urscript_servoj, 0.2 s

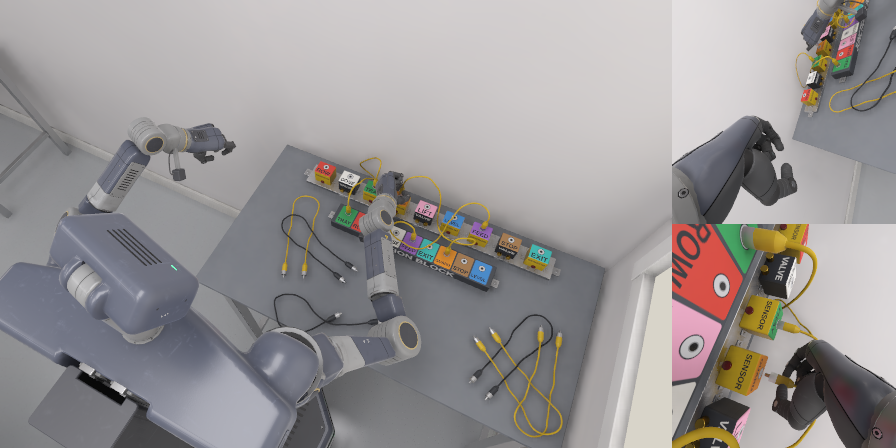R joints 31 51 -73 65 3 -30 -21, 732 -193 98, 71 -50 -50, 57 82 -1, 3, tips 18 33 107, 18 57 108, 6 45 63, -10 43 55, -22 42 50. L joints 66 61 -61 103 64 -77 -22, 524 286 228, 23 14 -96, -76 64 -9, 10, tips 17 -29 106, 17 -65 108, 6 -43 74, -10 -40 66, -21 -39 59. Torso joints 641. Base. Camera -15 -380 1236, 42 24 -87, 45 -89 -3
servoj([0.5426, 0.8954, -1.2666, 1.1332, 0.0508, -0.5248, -0.3595]) # right
rq_move(246) # right
set_thumb([0.018, 0.033, 0.107]) # right
set_index([0.018, 0.057, 0.108]) # right
set_middle([0.006, 0.045, 0.063]) # right
set_ring([-0.010, 0.043, 0.055]) # right
set_little([-0.022, 0.042, 0.050]) # right
servoj([1.1484, 1.0659, -1.0634, 1.8029, 1.1236, -1.3460, -0.3899]) # left
rq_move(228) # left
set_thumb([0.017, -0.029, 0.106]) # left
set_index([0.017, -0.065, 0.108]) # left
set_middle([0.006, -0.043, 0.074]) # left
set_ring([-0.010, -0.040, 0.066]) # left
set_little([-0.021, -0.039, 0.059]) # left
set_torso([0.641])
set_base([0.000, 0.000, 0.0000])

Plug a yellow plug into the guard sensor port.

servoj([0.5395, 0.8948, -1.2651, 1.1185, 0.0497, -0.5120, -0.3592]) # right
rq_move(255) # right
set_thumb([0.019, 0.041, 0.104]) # right
set_index([0.020, 0.049, 0.103]) # right
set_middle([0.006, 0.045, 0.062]) # right
set_ring([-0.011, 0.043, 0.056]) # right
rq_move(227) # left
set_index([0.017, -0.065, 0.107]) # left
set_base([0.000, 0.000, 0.0003])
